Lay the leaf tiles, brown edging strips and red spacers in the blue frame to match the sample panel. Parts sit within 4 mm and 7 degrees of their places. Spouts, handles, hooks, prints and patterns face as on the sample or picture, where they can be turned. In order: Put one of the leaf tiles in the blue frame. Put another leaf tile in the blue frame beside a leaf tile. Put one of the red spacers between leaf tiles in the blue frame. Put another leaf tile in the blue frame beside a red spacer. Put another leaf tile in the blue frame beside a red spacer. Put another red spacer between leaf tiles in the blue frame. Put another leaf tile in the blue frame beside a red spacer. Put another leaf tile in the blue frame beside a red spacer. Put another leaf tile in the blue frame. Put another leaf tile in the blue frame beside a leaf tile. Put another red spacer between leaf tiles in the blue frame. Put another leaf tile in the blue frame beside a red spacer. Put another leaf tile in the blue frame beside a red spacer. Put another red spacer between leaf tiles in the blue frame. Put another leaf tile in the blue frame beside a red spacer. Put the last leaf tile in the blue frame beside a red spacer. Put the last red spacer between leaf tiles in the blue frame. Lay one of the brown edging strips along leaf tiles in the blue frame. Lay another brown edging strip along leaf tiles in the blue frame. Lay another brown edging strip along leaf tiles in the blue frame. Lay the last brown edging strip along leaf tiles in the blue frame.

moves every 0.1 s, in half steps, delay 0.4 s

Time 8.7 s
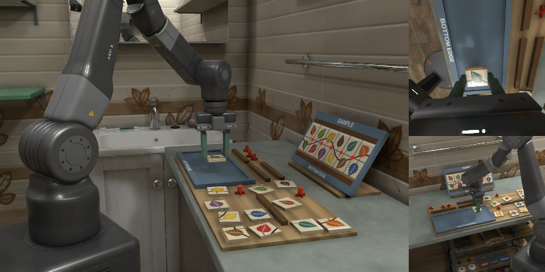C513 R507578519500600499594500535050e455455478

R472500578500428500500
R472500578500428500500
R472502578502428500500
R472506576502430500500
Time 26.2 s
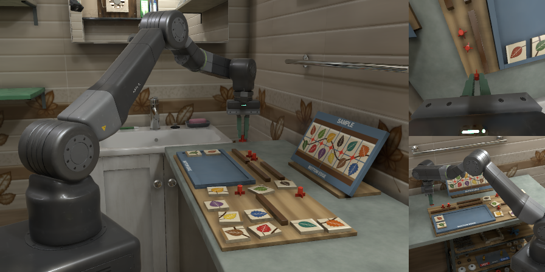C513 R530577578500600500400500496011e470483511

R430518457498488500500
R456516473500492502500
R479510486500496502500
R493506492
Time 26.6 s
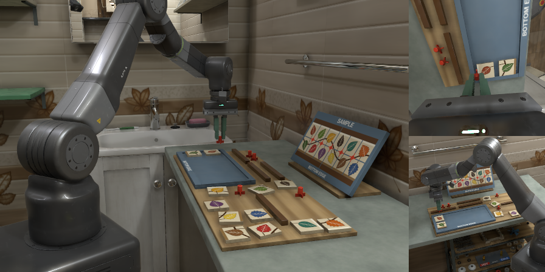C513 R509577565500600500401500483011e458469502

hold
hold
hold
R500508500500498500500
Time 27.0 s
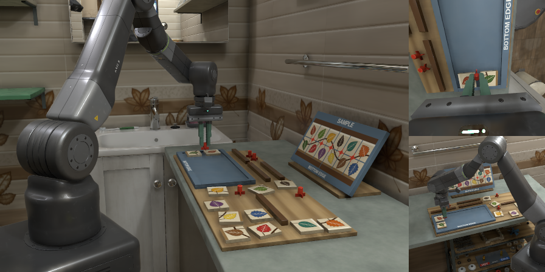C513 R501581560500600500402500478011e455467501

R500516500
R500518500
R500516498
R498512498
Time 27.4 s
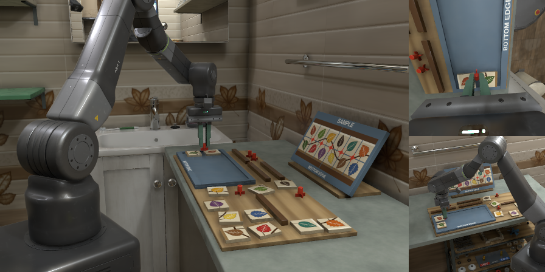C513 R500582560500600500403500478011e456468501

R498508500
R498504500
R500502500500500500507
hold
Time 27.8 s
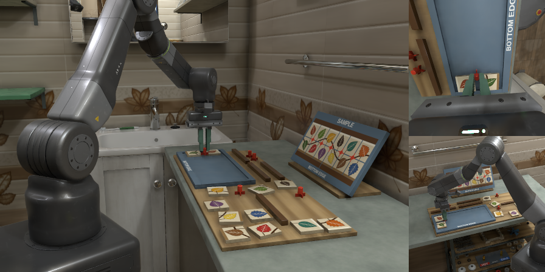C513 R500586560500600500403500477011e456469503

hold
hold
hold
hold
hold
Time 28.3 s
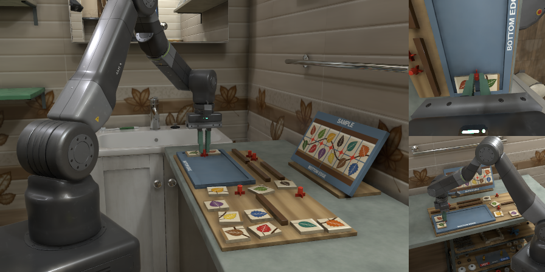C513 R500586561500600499403499477011e456470503

hold
R500492498
R500486498
R500478494
R501474488502502500500
R506474467502508500500
